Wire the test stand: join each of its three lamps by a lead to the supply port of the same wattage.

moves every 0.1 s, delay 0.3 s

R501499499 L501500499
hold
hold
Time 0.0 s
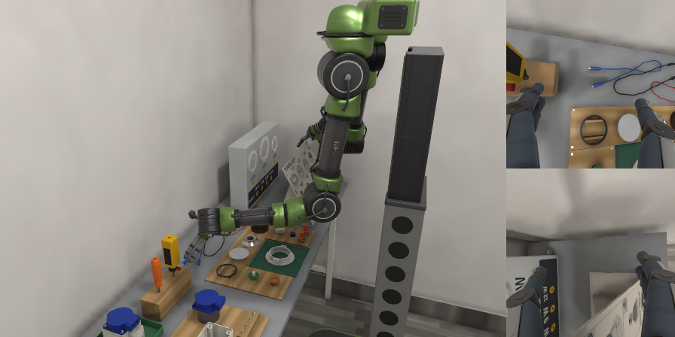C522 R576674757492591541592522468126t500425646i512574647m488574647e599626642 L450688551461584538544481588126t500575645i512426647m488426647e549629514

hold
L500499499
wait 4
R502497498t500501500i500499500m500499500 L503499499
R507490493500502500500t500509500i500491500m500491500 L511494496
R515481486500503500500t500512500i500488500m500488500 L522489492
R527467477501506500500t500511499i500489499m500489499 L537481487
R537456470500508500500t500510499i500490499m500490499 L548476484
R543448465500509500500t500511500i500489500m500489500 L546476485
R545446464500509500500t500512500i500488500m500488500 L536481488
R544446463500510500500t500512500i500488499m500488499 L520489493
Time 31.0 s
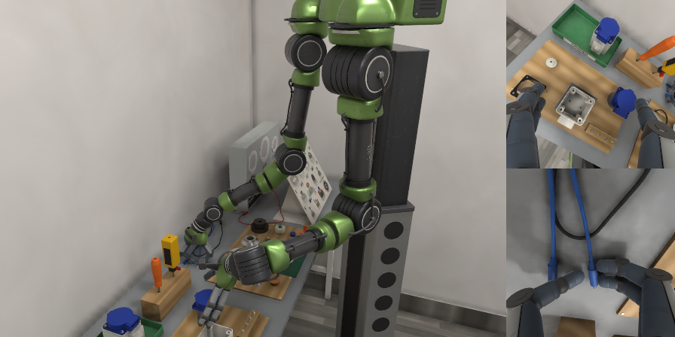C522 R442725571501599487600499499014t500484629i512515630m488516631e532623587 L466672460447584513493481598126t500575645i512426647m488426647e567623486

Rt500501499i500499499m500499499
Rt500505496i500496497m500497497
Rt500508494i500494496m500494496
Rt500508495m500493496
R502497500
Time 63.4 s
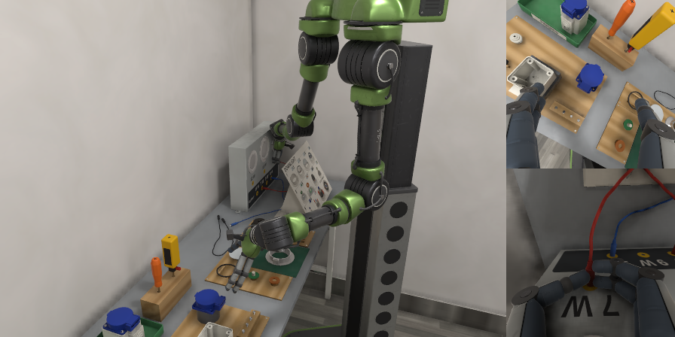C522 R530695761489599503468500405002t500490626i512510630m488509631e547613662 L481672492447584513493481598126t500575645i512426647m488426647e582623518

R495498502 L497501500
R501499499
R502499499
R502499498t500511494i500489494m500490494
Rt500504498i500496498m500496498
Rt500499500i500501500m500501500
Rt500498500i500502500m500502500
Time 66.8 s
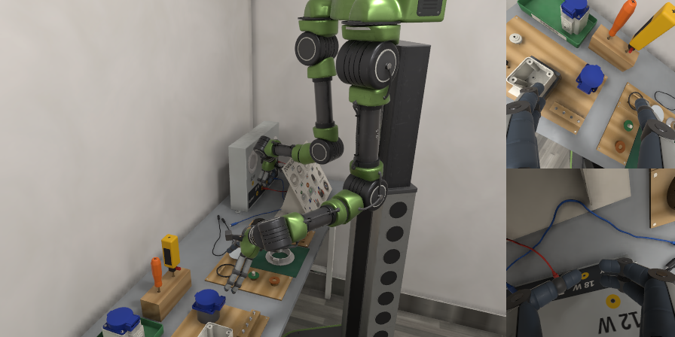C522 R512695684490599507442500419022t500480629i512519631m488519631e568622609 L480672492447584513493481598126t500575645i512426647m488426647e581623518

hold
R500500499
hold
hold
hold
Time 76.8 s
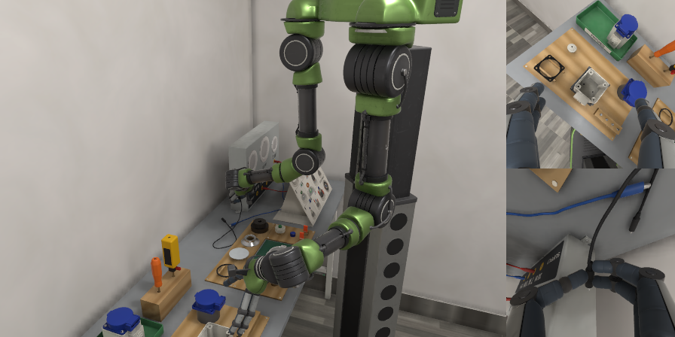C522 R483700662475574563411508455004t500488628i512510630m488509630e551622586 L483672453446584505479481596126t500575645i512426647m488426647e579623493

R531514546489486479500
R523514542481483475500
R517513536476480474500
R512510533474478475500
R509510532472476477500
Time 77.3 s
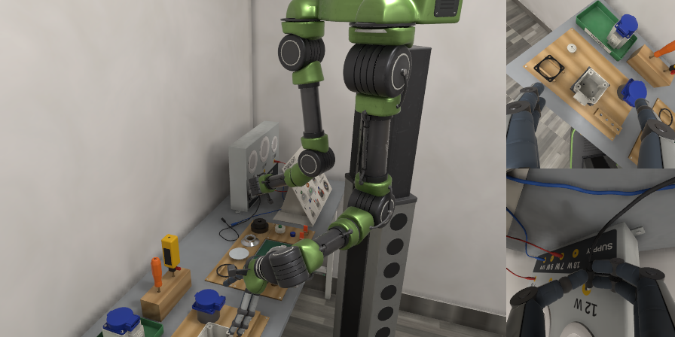C522 R502701678472565571416520449004t500488628i512510630m488509630e553621577 L483672453446584505479481596126t500575645i512426647m488426647e579623493

R508512532472475479500
R509516530474473483500
R510519526477472487500
R508519520483475492500
R505515514488480496500
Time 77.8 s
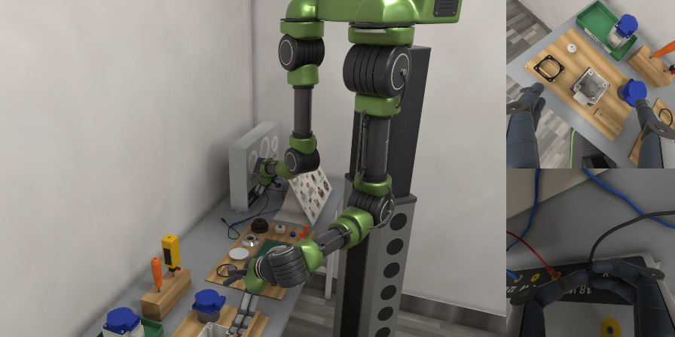C522 R508707691483593532444518419004t500488628i512510630m488509630e541623587 L483672453446584505479481596126t500575645i512426647m488426647e579623493

R501509508
R499504504497494499500
R498501501
R498500499500499500500
hold
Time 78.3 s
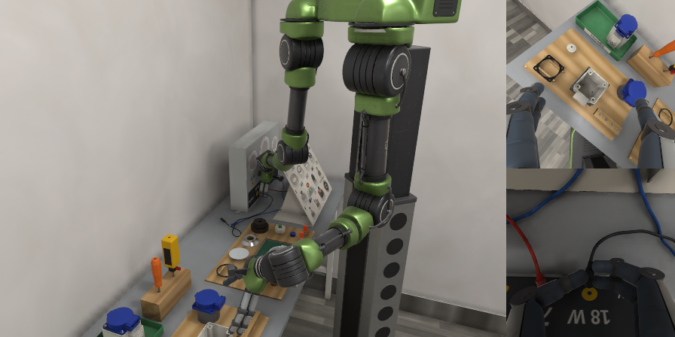C522 R511715699489599504475501403004t500488628i512510630m488509630e535622605 L483672453446584505479481596126t500575645i512426647m488426647e579623493

hold
hold
R499499499
R498499499
R496499500
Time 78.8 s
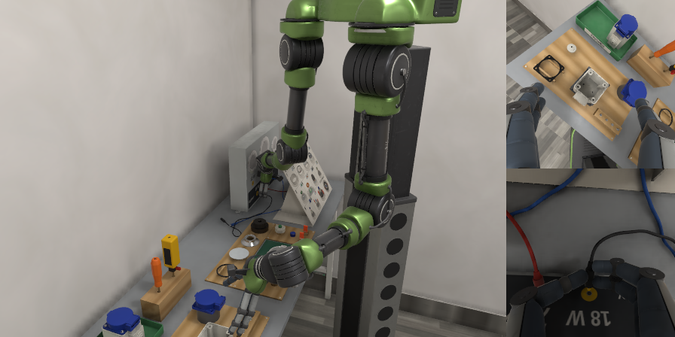C522 R510715699489599503477500403004t500488628i512510630m488509630e535622606 L483672453446584505479481596126t500575645i512426647m488426647e579623493

R496499501
R496499501
R496499501
R496499501
R496499502
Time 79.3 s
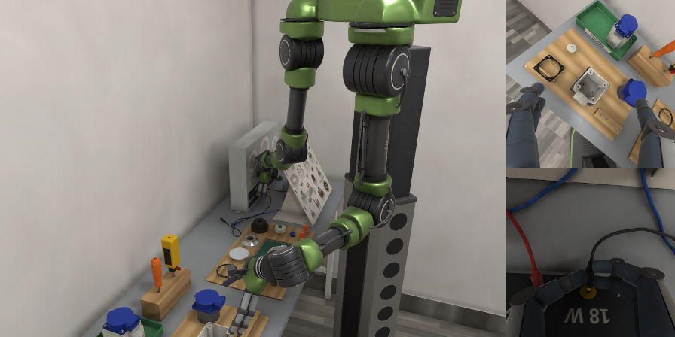C522 R508715699489599503477500403004t500488628i512510630m488509630e534622606 L483672453446584505479481596126t500575645i512426647m488426647e579623493

hold
hold
hold
R496498501
R494498502t500512492i500489494m500489494
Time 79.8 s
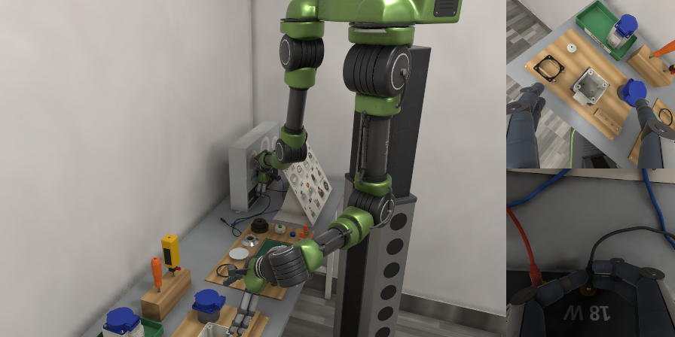C522 R507715699489599503477500403004t500488627i512510630m488509630e534622607 L483672453446584505479481596126t500575645i512426647m488426647e579623493

R492498503t500515490i500487492m500487492
R491498504t500515490m500486492
R490498504i500486492m500486491
R489498504
R490498503
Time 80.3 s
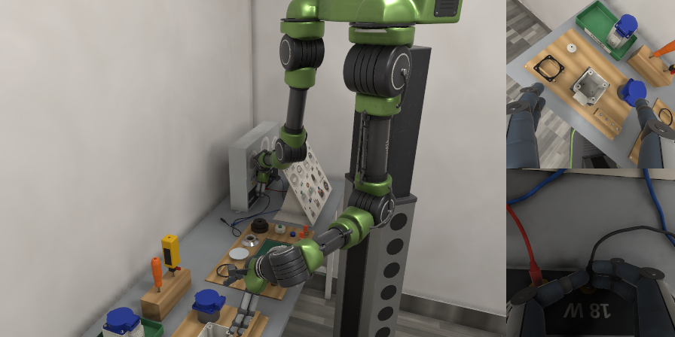C522 R506715700489599502476500403003t500489627i512510630m488508631e533622608 L483672453446584505479481596126t500575645i512426647m488426647e579623493

hold
R492498503
hold
hold
R497498501
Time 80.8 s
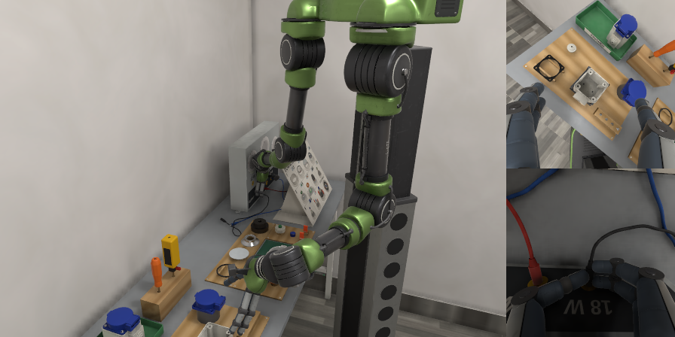C522 R505715700489599502476500403003t500490627i512510630m488508631e533621609 L484672453445584505479481596126t500575645i512426647m488426647e579623493

R501498499
R503498498
Rt500511493i500490494m500489493
R502499498t500504498i500496498m500496498
Rt500499500i500501500m500501500
Rt500498500i500502500m500502500
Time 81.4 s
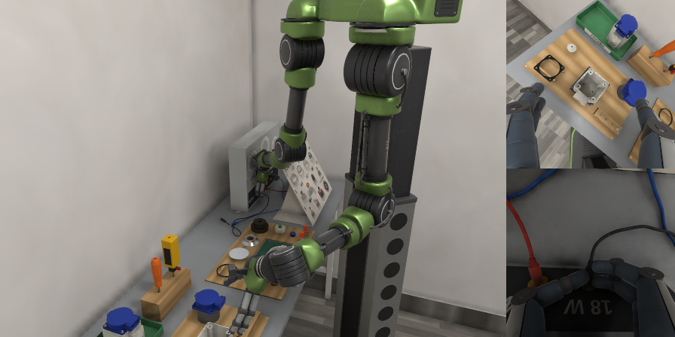C522 R505715700489599503476500403002t500489627i512510630m488508631e533622608 L483672453446584505479481596126t500575645i512426647m488426647e579623493

Rt500497500i500503500m500504500
Rt500496500i500504500m500505500
Rt500492501i500507500m500509500
Rt500491502
Rt500496502
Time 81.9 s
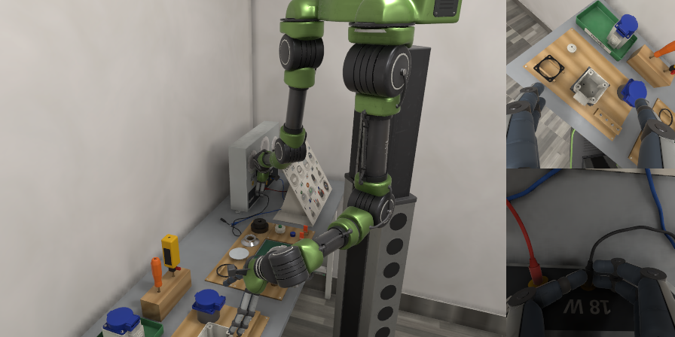C522 R506714700489599503477500403007t500487627i512512631m488510631e533622608 L483672453446584505479481596126t500575645i512426647m488426647e579623493

Rt500500501m500502499
Ri500501500
hold
hold
R502491492501503500500
R501485482501506500500
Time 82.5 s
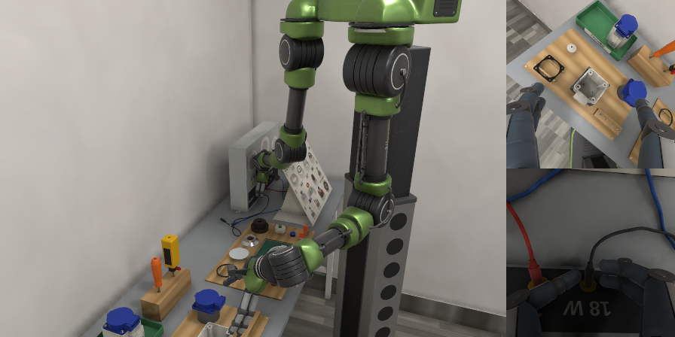C522 R506715700489599503477500403022t500480629i512519631m488519630e533622608 L483672453446584505479481596126t500575645i512426647m488426647e579623493

R497483463502511501500
R491486446502516502500
R487490435502518502500
R482493432501518502500
R475497435501518502500
R466501440500518503500
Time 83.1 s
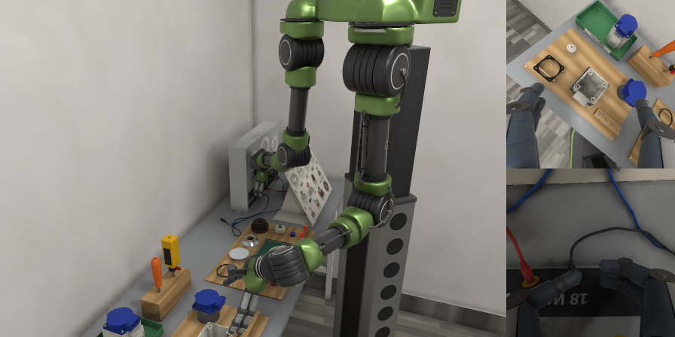C522 R504710690489599506466501406022t500480629i512519631m488519630e537623597 L483672453446584505479481596126t500575645i512426647m488426647e579623493

R456504447499517502500
R449506454498516502500
R443508462497514501500
R440509471497511500500
R443510480496508499500
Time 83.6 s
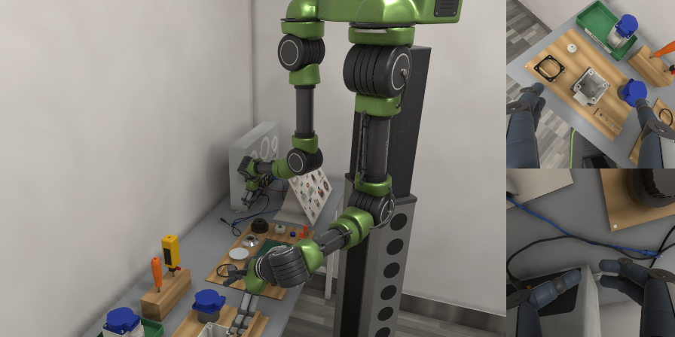C522 R492709664488599511443502418022t500480629i512519631m488519630e544623586 L483672453446584505479481596126t500575645i512426647m488426647e579623493

R450510487496506499500
R462510492
R473510495497503500500
R485508498
R494506499
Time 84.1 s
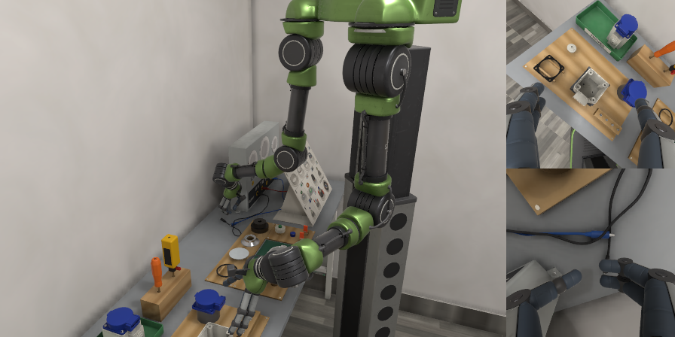C522 R469713653490599510431500428022t500480629i512519631m488519630e531623596 L483672453446584505479481596126t500575645i512426647m488426647e579623493

R499503500
hold
R501500500
hold
hold
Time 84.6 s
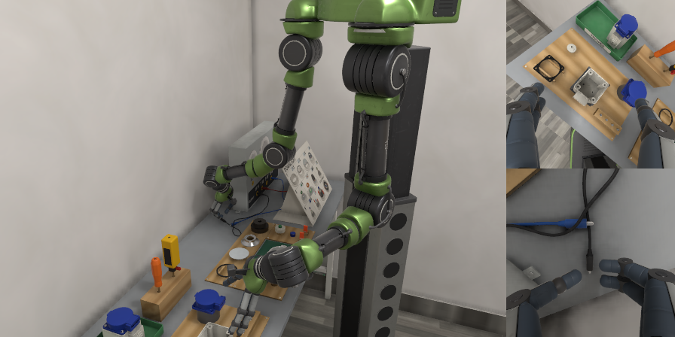C522 R461716651490599507429498430022t500480629i512519631m488519630e523621600 L483672453446584505479481596126t500575645i512426647m488426647e579623493

R502508500
R502515499
R502519499
R501518499
R501515500
R502512500
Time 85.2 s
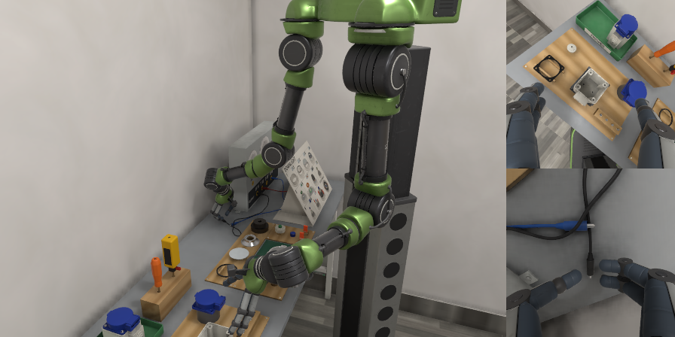C522 R462720651490599507429498430022t500480629i512519631m488519630e522621600 L483672453446584505479481596126t500575645i512426647m488426647e579623493

R501507500
hold
R501503499500499500500t500499501
Rt500503501i500496500m500496500
Rm500495500
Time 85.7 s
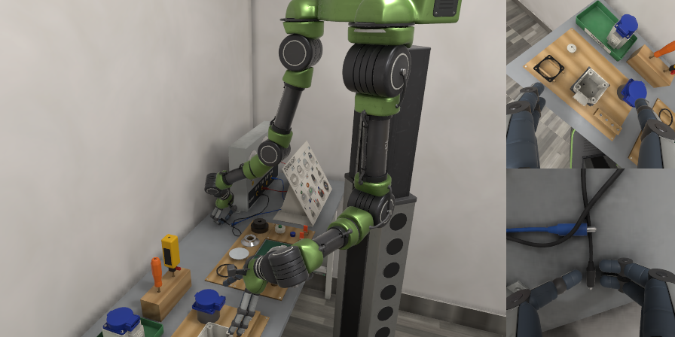C522 R462725651490599508429498430021t500480628i512519630m488519630e518620602 L483672453446584505479481596126t500575645i512426647m488426647e579623493

Rt500503501i500496500
Rt500503501i500496500m500495500
Rt500503502i500496501m500495501
Rt500503501i500496501m500495500
Rt500503502i500496501m500495500
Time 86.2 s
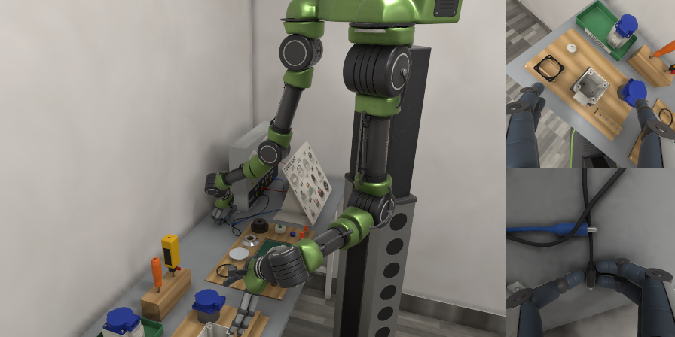C522 R462725651491599508429499429014t500483628i512515630m488514630e517620602 L483672453446584505479481596126t500575645i512426647m488426647e579623493

Rt500499501i500495500m500499499
Rt500501500i500499500m500498499
Rt500504497i500497498m500496497
R502503500t500508495i500496497m500493496
Rt500509495i500494497m500493496
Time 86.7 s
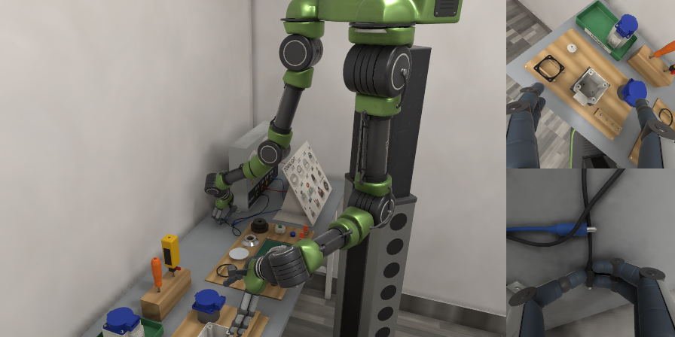C522 R461725651490599508429499429007t500486629i512510630m488510631e517620602 L483672453446584505479481596126t500575645i512426647m488426647e579623493

R502501500i500495498
R502497500t500507497
R502493499
R501487496
R500483492
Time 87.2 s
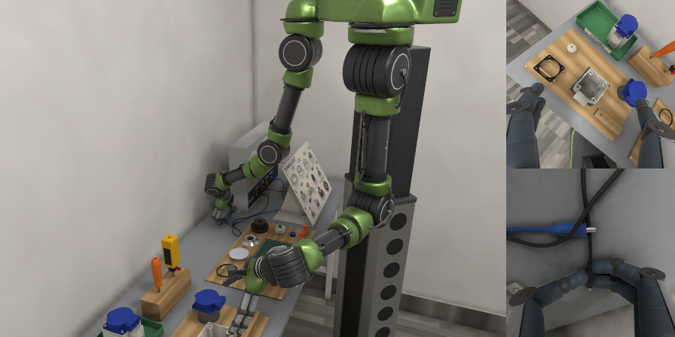C522 R461725651490599507429498429004t500488627i512510629m488509630e517620602 L483672453446584505479481596126t500575645i512426647m488426647e579623493

R499480489t500504499i500496498m500495498
R499481488
R499486491
Rt500505497m500494497
hold
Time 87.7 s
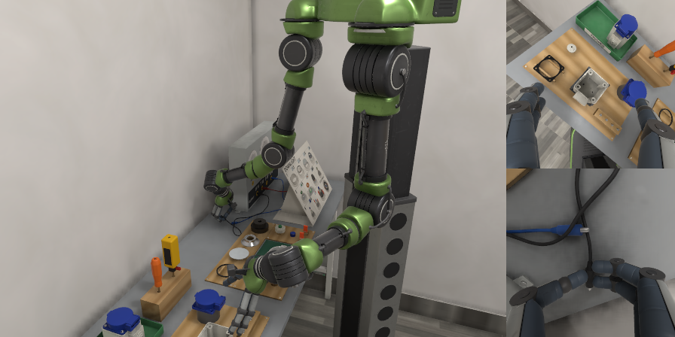C522 R461719649490599507429498429005t500488628i512510630m488509630e521621600 L483672453446584505479481596126t500575645i512426647m488426647e579623493

R501499500
hold
hold
R504489501503501502500
R509479503508501503500
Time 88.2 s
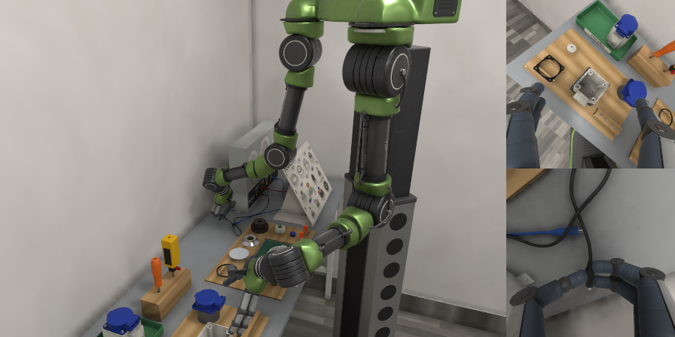C522 R461717647490599507429498429005t500488628i512510630m488509631e524622598 L483672453446584505479481596126t500575645i512426647m488426647e579623493

R521469508518503507500
R533464514527504510500
R543465519534505513500t500506497i500494498
R547468524538505514500t500507496i500494497m500493496
R550473527539505514500t500508496i500493497m500492496
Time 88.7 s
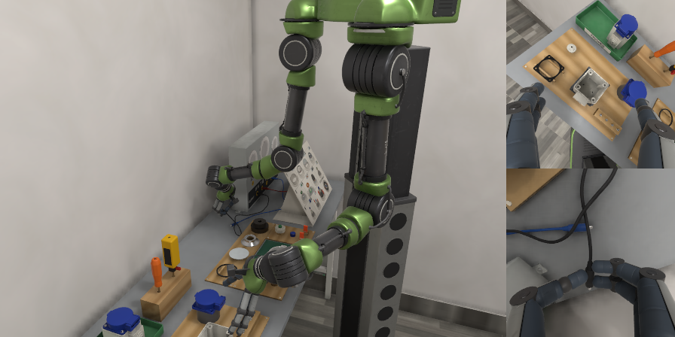C522 R464710649486597519428504431005t500488628i512510630m488509631e530623595 L483672453446584505479481596126t500575645i512426647m488426647e579623493

R551477530538504513500i500493496
R552482533535503510500
R552486535531502506500
R551491537522501499500
R549495540513500491500
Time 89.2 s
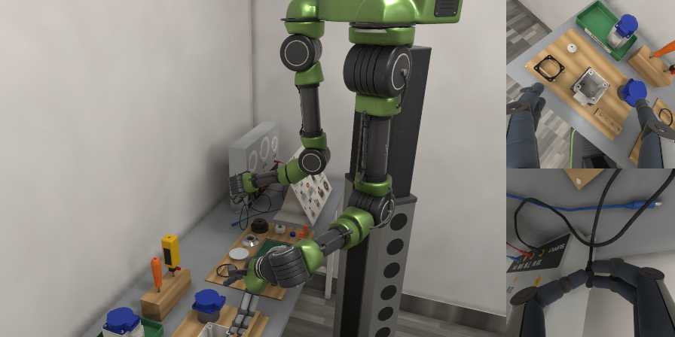C522 R484697660474570566421524444004t500488628i512510630m488509631e553622585 L483672453446584505479481596126t500575645i512426647m488426647e579623493

R544499545499499482500
R539502551488497476500
R531501557479493474500
R524499562474489476500
R518497561472486480500
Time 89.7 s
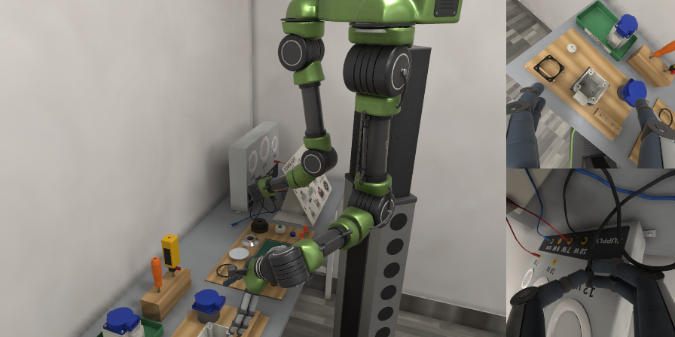C522 R505694677479557580424542450004t500488628i512510630m488509631e556621577 L483672453446584505479481596126t500575645i512426647m488426647e579623493

R515495559472484485500
R514495555473484489500
R516497552474483491500
R517498549474483493500
R516499544475484495500
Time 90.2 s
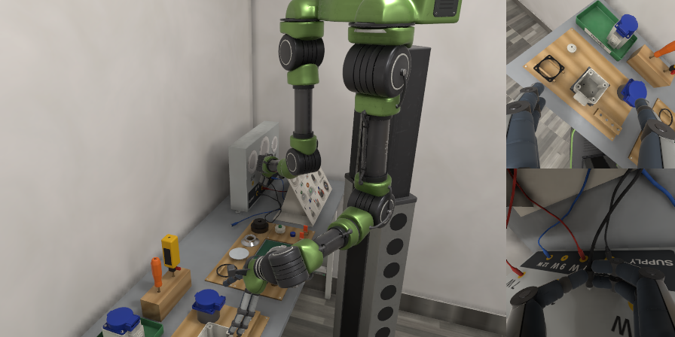C522 R514695700489587548448536423004t500488628i512510630m488509631e543623583 L483672453446584505479481596126t500575645i512426647m488426647e579623493

R513498538477486497500
R508498529482490499500
R502498521487493500500
R498498512
R497498506497498500500t500507496i500494497m500493496
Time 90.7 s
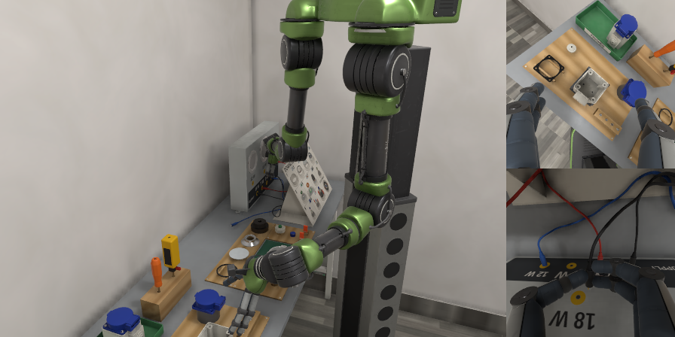C522 R521695718489599512468508406004t500488628i512510630m488509631e536621610 L483672453446584505479481596126t500575645i512426647m488426647e579623493

Rt500505498i500495498m500494497
hold
Rt500506497
R500499500i500495497
hold
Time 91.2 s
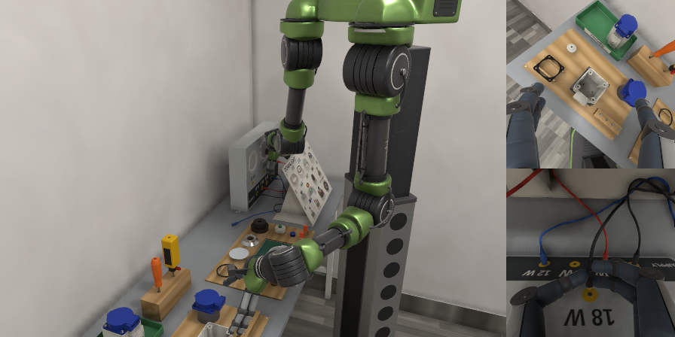C522 R520695723489599503473500404004t500488628i512510630m488509631e534618621 L483672453446584505479481596126t500575645i512426647m488426647e579623493

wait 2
R497499500
R493499501
R492499502
R493499502
R495499501
